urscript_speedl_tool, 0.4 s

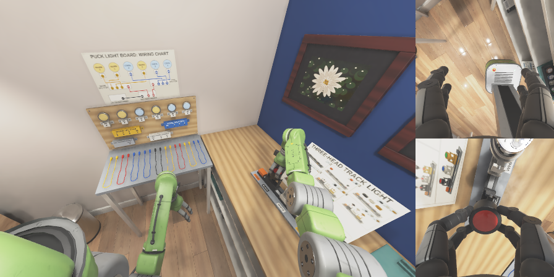R 396 641 504, 1 100 0, -78 1 -63, 39, tips 19 -26 146, 18 29 146, -18 28 145, -18 -26 146. L -161 716 314, 0 100 0, 98 0 -22, 126, tips 18 74 147, 18 -74 147, -18 -74 147, -18 74 147. Base. Camera 795, 0 62 79, 100 0 0

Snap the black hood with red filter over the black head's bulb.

speedl(in_tool([0.000, 0.000, 0.005, 0.00, 0.00, 0.00]), a=5) # right
rq_move(169) # right
set_thumb([0.004, -0.073, 0.028]) # right
set_index([0.000, 0.102, 0.043]) # right
set_middle([0.000, 0.100, 0.043]) # right
set_ring([0.000, -0.100, 0.047]) # right
speedl(in_tool([-0.001, 0.000, 0.000, 0.00, 0.00, 0.00]), a=5) # left
rq_move(0) # left
set_thumb([0.000, 0.000, 0.000]) # left
set_index([0.000, 0.000, 0.000]) # left
set_middle([0.000, 0.000, 0.000]) # left
set_ring([0.000, 0.000, 0.000]) # left
set_base([0.000, 0.000, 0.000])
